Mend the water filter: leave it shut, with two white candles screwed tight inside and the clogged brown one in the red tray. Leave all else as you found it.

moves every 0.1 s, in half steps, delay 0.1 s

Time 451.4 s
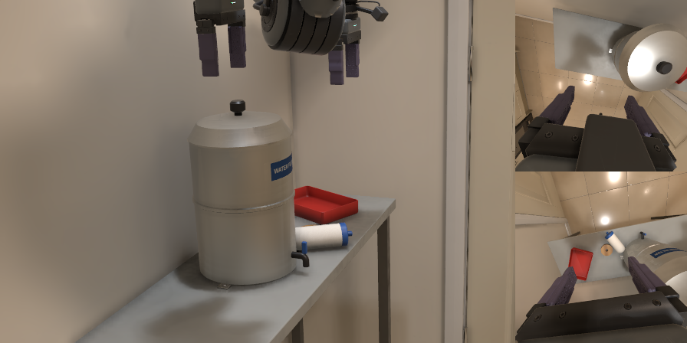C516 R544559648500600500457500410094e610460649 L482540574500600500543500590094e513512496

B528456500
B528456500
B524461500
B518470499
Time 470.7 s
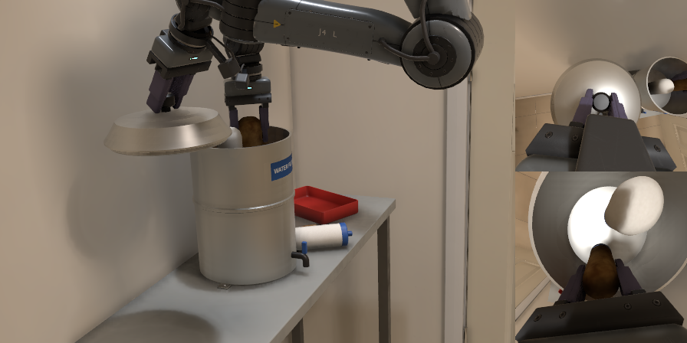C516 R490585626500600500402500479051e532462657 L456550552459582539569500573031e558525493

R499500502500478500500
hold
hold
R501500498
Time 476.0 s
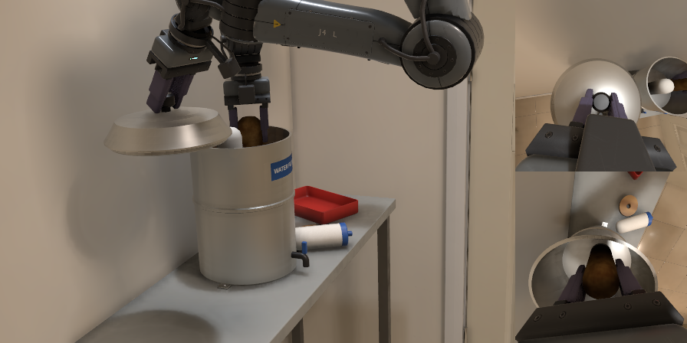C516 R490585626500600500599500510052e548486659 L456550552459582539569500573031e558525493

R498500504500388500500
R498500504500388500500e482468505
R498500504499390502500
R498500504499392502500
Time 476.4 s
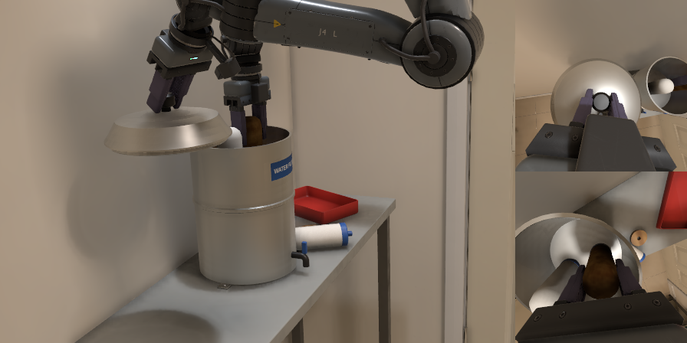C516 R490585626501600500558500581052e545480660 L456550552459582539569500573031e558525493

R498500504499390502500
R497500503499390502500
R497500501499390502500
R497500501500390500500
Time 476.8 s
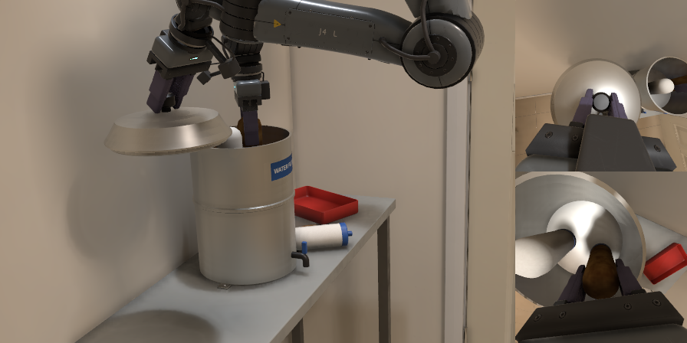C516 R490585626500600500479500598052e541474660 L456550552459582539569500573031e558525493

R497500501500390500500
R497500501500390500500e476466494
R497500501500390500500
R497500501500390500500
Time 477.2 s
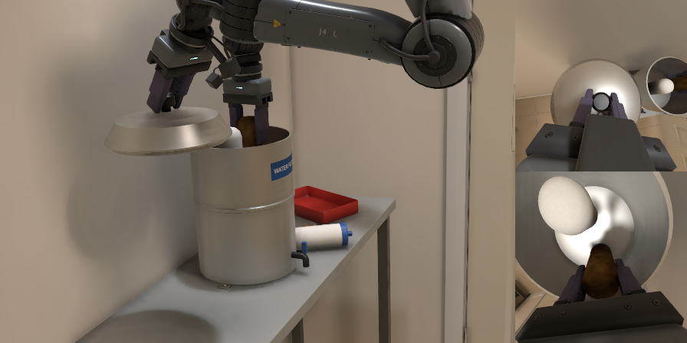C516 R490585626500600500413500550052e536468659 L456550552459582539569500573031e558525493

R499500502500390500500
R500500500500390500500
R500500500500398500510
R500500500500438500508
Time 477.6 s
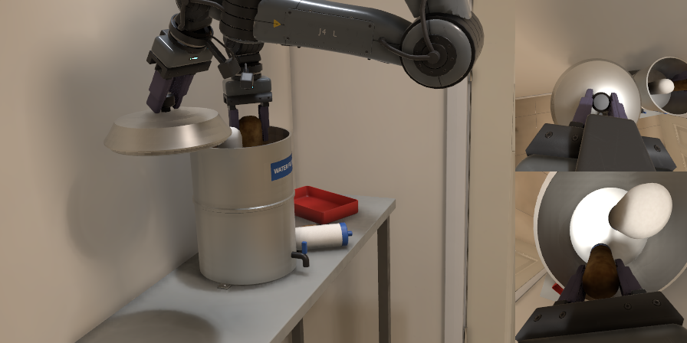C516 R490585626500600500405500470052e531461657 L456550552459582539569500573031e558525493

R499500502500478500500
hold
hold
hold
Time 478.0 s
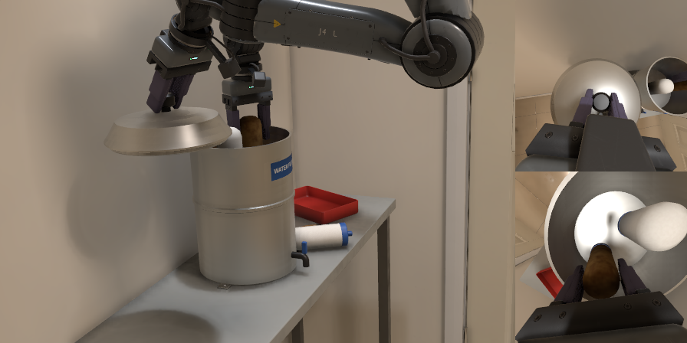C516 R490585627500600500412500452060e529459655 L456550552459582539569500573031e558525493

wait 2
R501500498500546500500
R501500498500592500500
R500500500500608500500
R497500501500610500500
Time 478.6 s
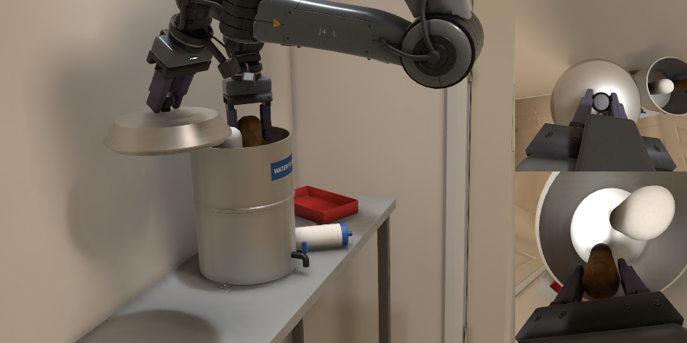C516 R490585626500600500401500485060e532462657 L456550552459582539569500573031e558525493

R499500502500608500500
R500500500500608500500
R501500498500608500500e517524505
R500500500500608500500
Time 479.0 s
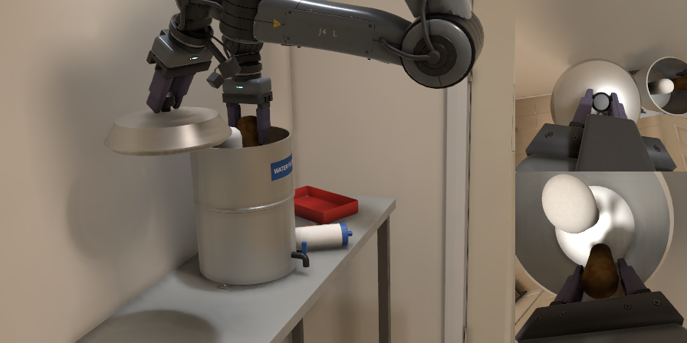C516 R490585626500600500423500563060e537469659 L456550552459582539569500573031e558525493

R498500499500608500500
R500500500500608500500
R499500502502608501500
R499500502500608500500
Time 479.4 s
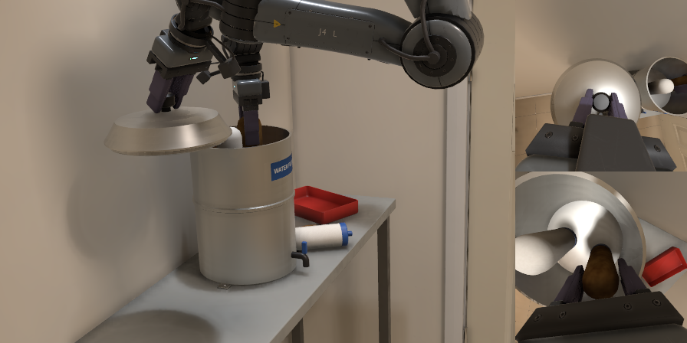C516 R490585626500600500495500600060e541475660 L456550552459582539569500573031e558525493

R500500500500608500500
R500502500500608500500
R499502497500608500500
R500500500500608500500e511520496
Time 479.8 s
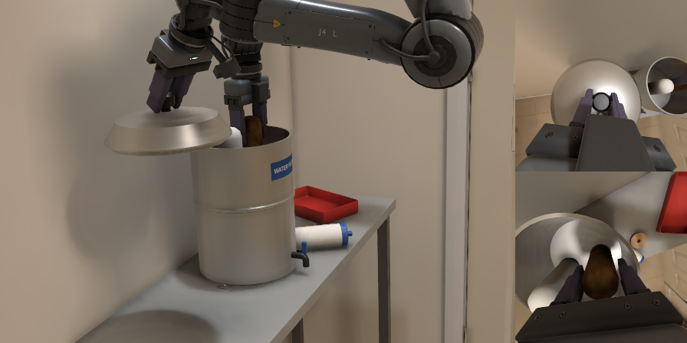C516 R490585626500600500570500571060e546481660 L456550552459582539569500573031e558525493

R500500500500608500500
R500500500500602500500
R500500500501564498500
R498500499
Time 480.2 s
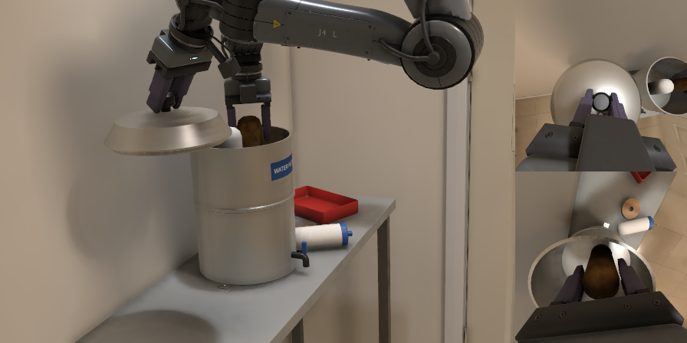C516 R490585626500600500600500498060e549486659 L456550552459582539569500573031e558525493

hold
R500500500500500500460
R500500500500500500460
R500500500500500500460
hold
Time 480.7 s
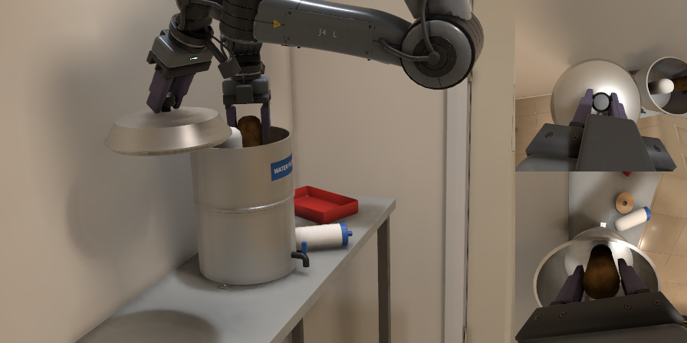C516 R490585626500600500599500488060e549486658 L456550552459582539569500573031e558525493

hold
R500500500500500500460
R499500502500492500490
R499500502500458500490
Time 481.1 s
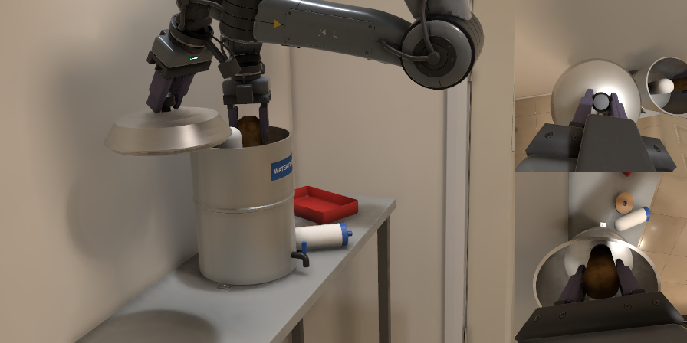C516 R490585626501600500599500488052e549486658 L456550552459582539569500573031e558525493

R499500502499424502490
R500500500499408502500
R500500500500404500500
R500498500500404500500
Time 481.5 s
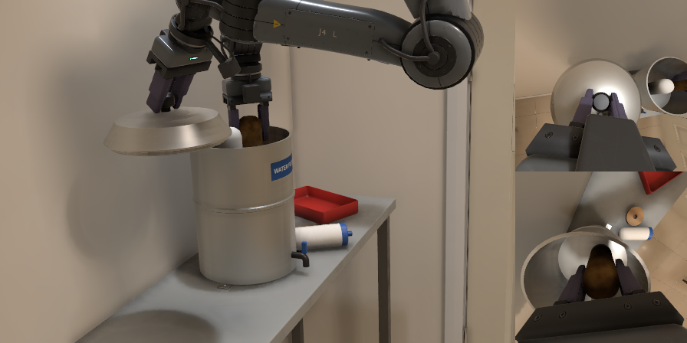C516 R490585626500600500593500536052e547483659 L456550552459582539569500573031e558525493

R500500500500404500500e485474504
R500500500500404500500
R500500500500406500500
R499500502500406500500
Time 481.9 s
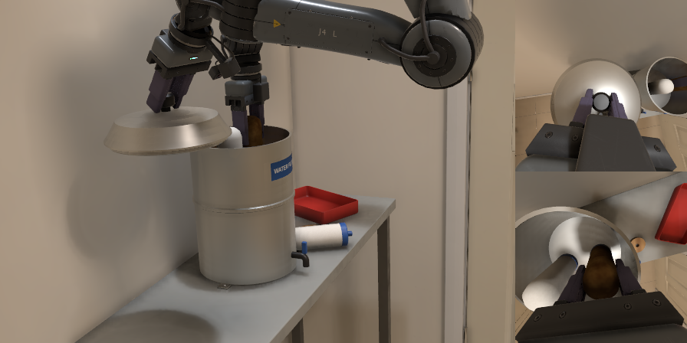C516 R490585626500600500552500585052e544478660 L456550552459582539569500573031e558525493

R501500503500404500500
R501500503500404500500
R501498503500406500500e479472497
R501498503500406500500
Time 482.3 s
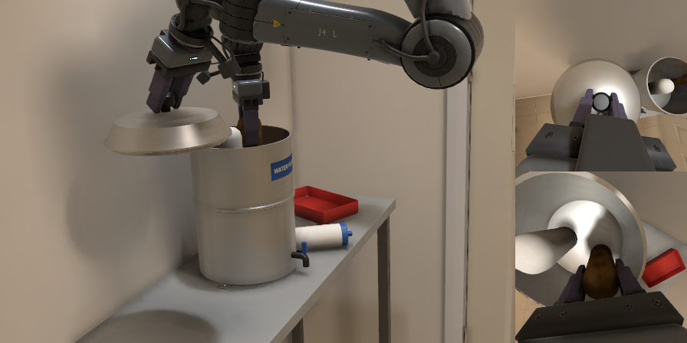C516 R490585626500600500473500596052e540473660 L455550552459582539569500573031e558525493

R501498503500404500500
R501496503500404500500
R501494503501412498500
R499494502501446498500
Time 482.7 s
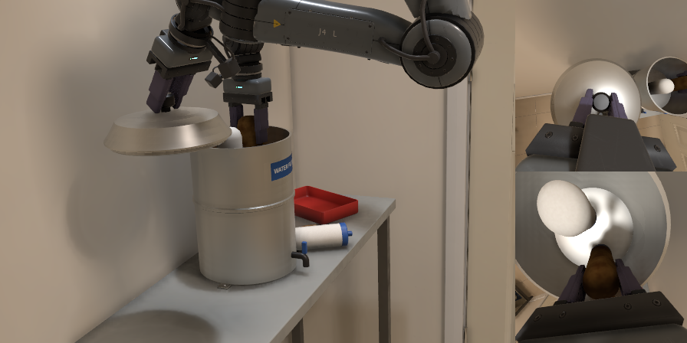C516 R490585626499600500416500554052e537467659 L456550552459582539569500573031e558525493

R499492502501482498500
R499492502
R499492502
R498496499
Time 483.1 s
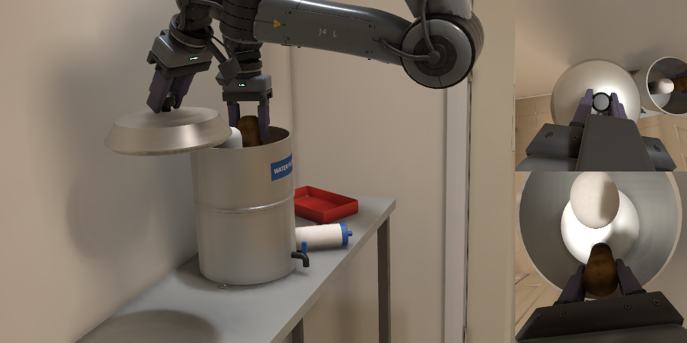C516 R490583626500600500405500532053e535465659 L456550552459582539569500573031e558525493

hold
hold
hold
R498500499500500500510
R498500499500500500508
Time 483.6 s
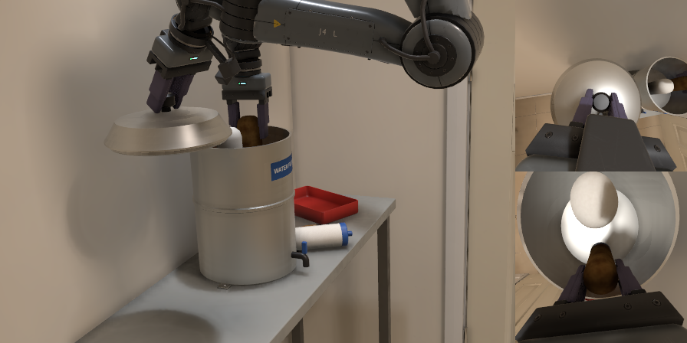C516 R490583626500600500405500532052e535464659 L456550552459582539569500573031e558525493

hold
R500500500
hold
hold
R500500500500524500500
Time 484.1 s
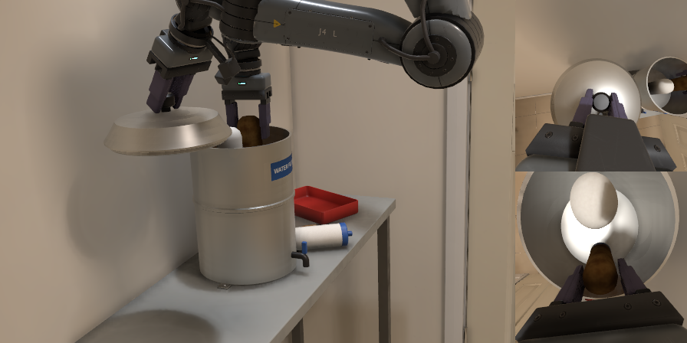C516 R490583626500600500405500532060e535464659 L456550552459582539569500573031e558525493

R500502500500568500500
R500504500500598500500
R500504500500608500500
R500502500500610500500
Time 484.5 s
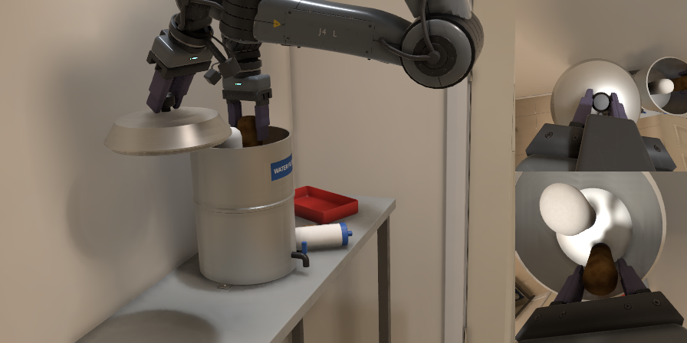C516 R490583626500600500428500570060e538468660 L456550552459582539569500573031e558525493

R500502500500610500500
R500504500500610500500e515524500
R500504500500608500500
R500502500502608501500
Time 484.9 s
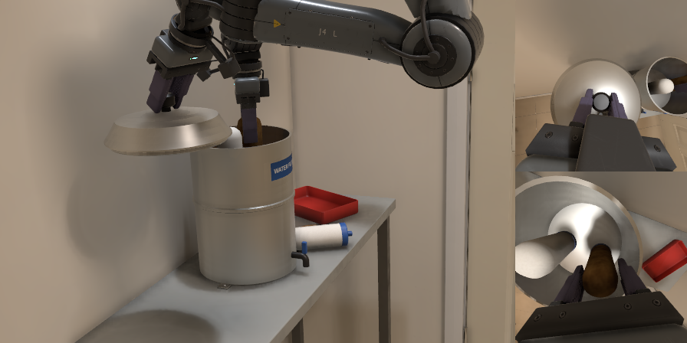C516 R490584626500600499494501600060e542475660 L456550552459582539569500573031e558525493

R500504500500608500500
R500504500500608500500
R500502500501610498500
R500502500500584500500
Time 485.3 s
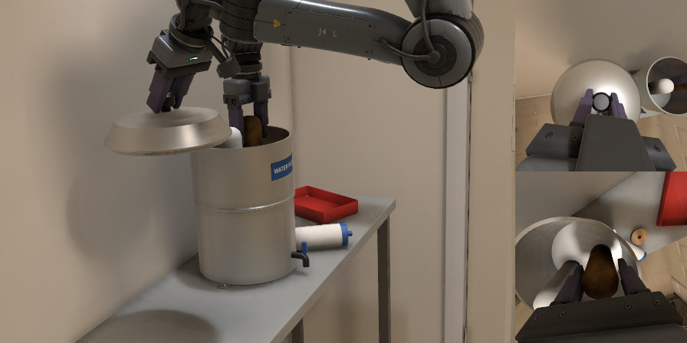C516 R490585626500600500577500564060e546481660 L456550552459582539569500573031e558525493

R500502500500540500500
hold
hold
R498500499500498500460
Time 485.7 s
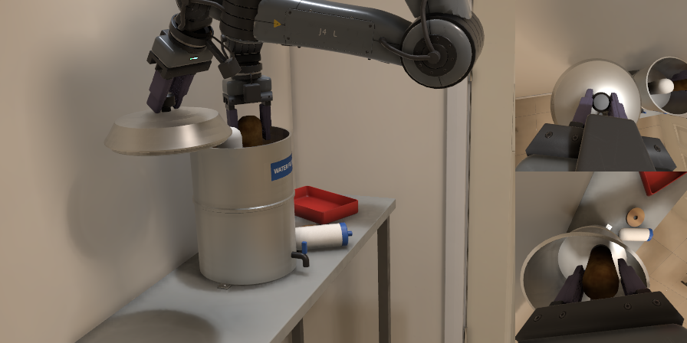C516 R490585626500600500596500529060e548484659 L456550552459582539569500573031e558525493

R500500500500498500460
R500500500500500500460
hold
hold
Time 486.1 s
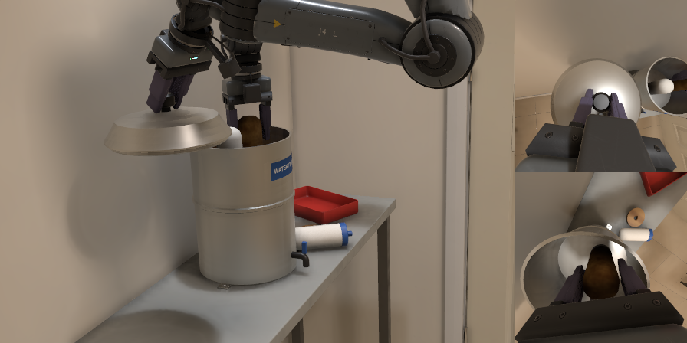C516 R490585626500600500595500530060e547484659 L456550552459582539569500573031e558525493

hold
hold
hold
R500500500500500500460
R500500500500500500490
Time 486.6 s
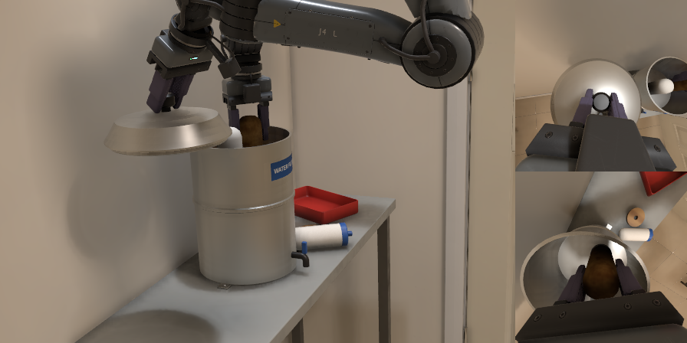C516 R490585626500600500595500530052e547484659 L456550552459582539569500573031e558525493

R500500500500474500490
R500500500500430500490
R500500500500402500500e482472505
R500500500500392500500
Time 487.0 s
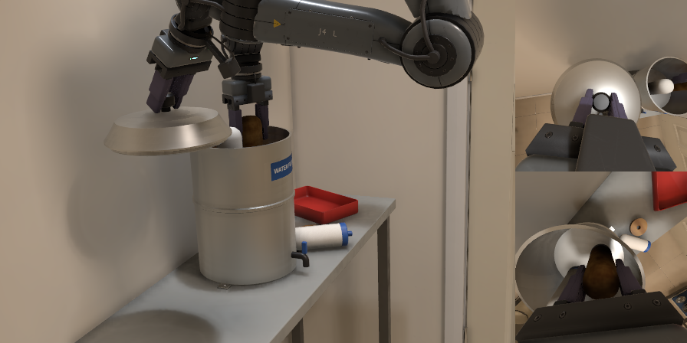C516 R490585626500600500579500561052e546482659 L456550552459582539569500573031e558525493

R499500502500392500500
R500498500500392500500
R500498500500390500500
R499498502500390500500
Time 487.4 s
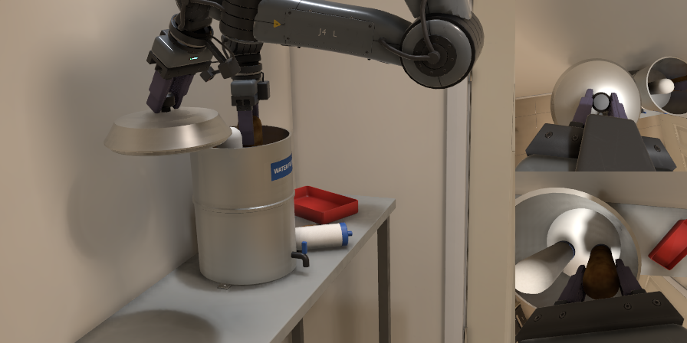C516 R490585626500600500508500600052e542476660 L456550552459582539569500573031e558525493

R499498502500392500500
R500498500500392500500
R500496500502392501500e471466492
R499496502502390501500
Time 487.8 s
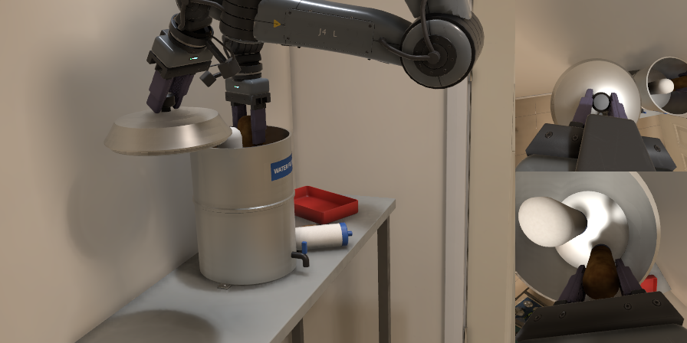C516 R490585626500600499432500573052e539470660 L456550552459582539569500573031e558525493

R499494502501416498500
R499492502501462498500
R499492502
R499492502
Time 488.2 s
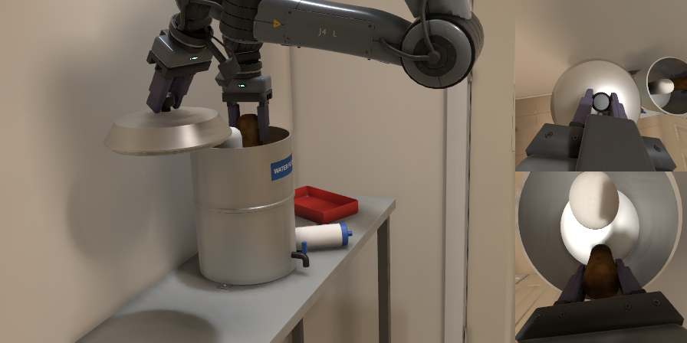C516 R490584626500600500405500532052e535465659 L456550552459582539569500573031e558525493

R499492502500500500500
hold
hold
hold
R500482500
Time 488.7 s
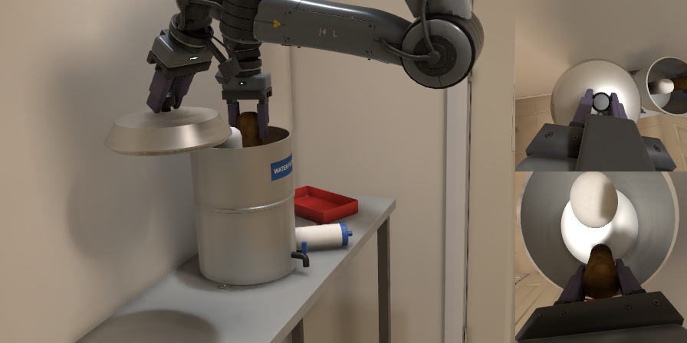C516 R490583627500600500405500532052e535464659 L456550552459582539569500573031e558525493

R500462500500502500500
R497442501500512500500
R498428499500524500500
R498422499500532500500
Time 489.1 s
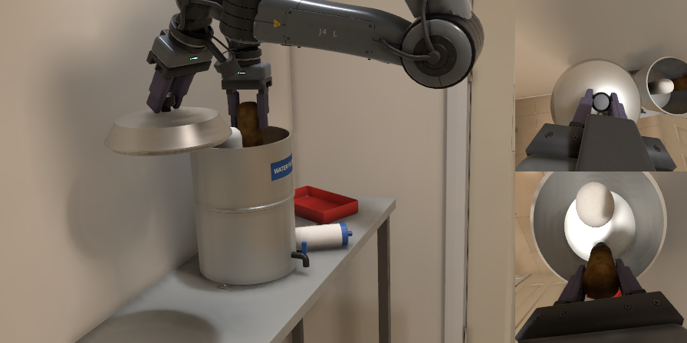C516 R490576626500600500407500536052e536460661 L456550552459582539569500573031e558525493

R500422500500536500500
R500424500500536500500
R503430503500536500500
R509448515501536503500
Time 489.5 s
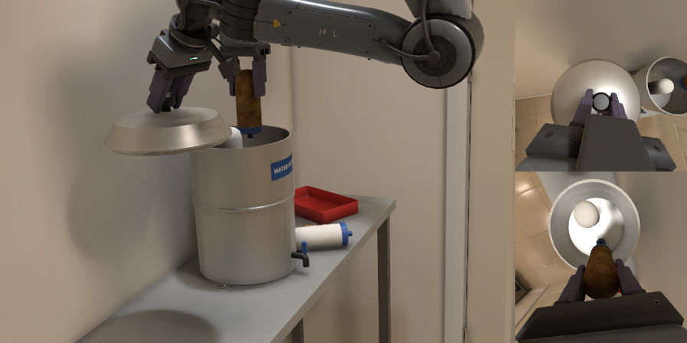C516 R490558626500600500419500559052e540452666 L456550552459582539569500573031e558525493

R516470529499534506500
R522488540499534508500
R526498546500534509500
R529502550500534509500
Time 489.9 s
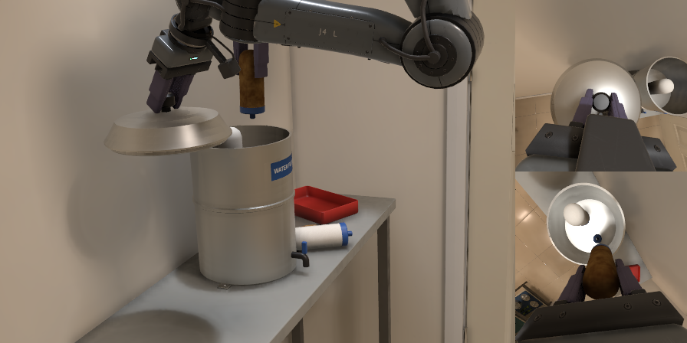C516 R493551632495600500438497579052e548449672 L456550552459582539569500573031e558525493

R529502550500534509500
R528502551502534510500
R526504551502536510500e557500520
R526506551501536512500e557496519
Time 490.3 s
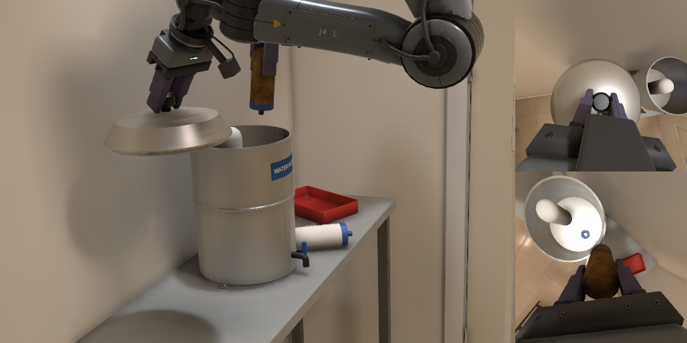C516 R499552643489599503461493592052e561450678 L456550552459582539569500573031e558525493

R525508552501534512500
R525512552501532513500
R524516554503532514500
R524520554503534514500
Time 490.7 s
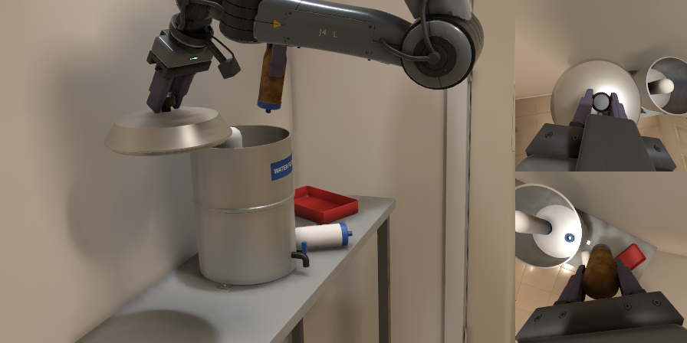C516 R505554655481598508488490599052e575450682 L456550552459582539569500573031e558525493

R522524555503532514500
R521528557504532515500
R521532557504532517500
R521534557504530517500
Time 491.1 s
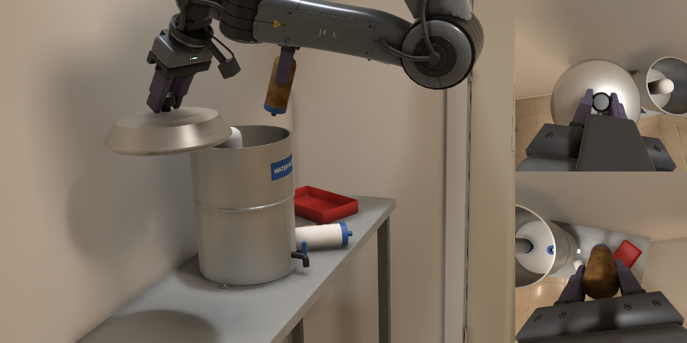C516 R510559667473595516514488598052e586453683 L456550552459582539569500573031e558525493

R520536559505530518500
R517538560505532519500
R518538558505532519500
R520538559505530518500e508512497
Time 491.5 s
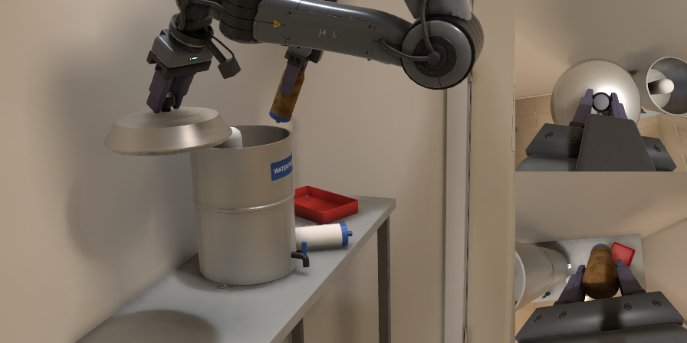C516 R514568680466590526539489591052e594456683 L456550552459582539569500573031e558525493

R518538558505530518500
R517536560506532520500
R520538559505532519500
R519538556505530518500
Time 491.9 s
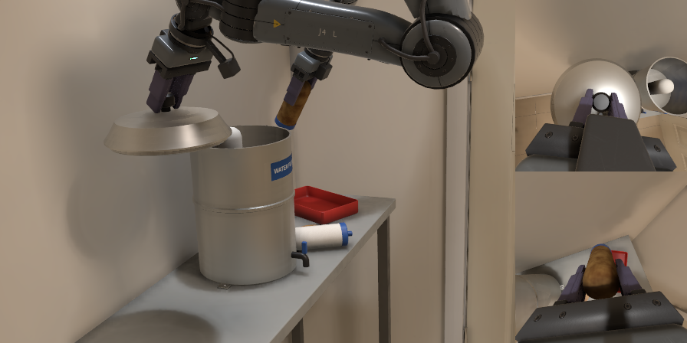C516 R518577694461584538561492579052e595460682 L456550552459582539569500573031e558525493

R517534556505528518500
R514528543504524515500
R511518531502516510500
R503508514500508504500
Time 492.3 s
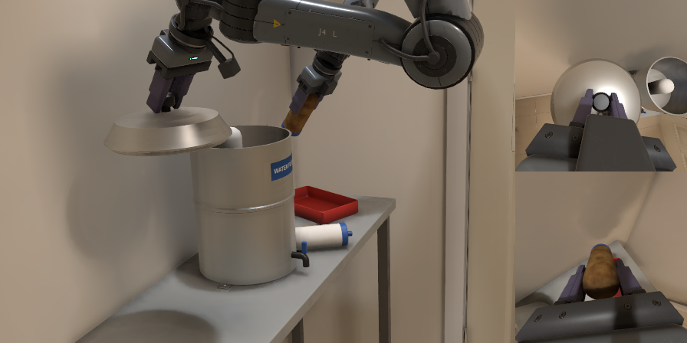C516 R523585705461578549577499564052e594466680 L456550552459582539569500573031e558525493

hold
hold
R500500500502500501500
hold
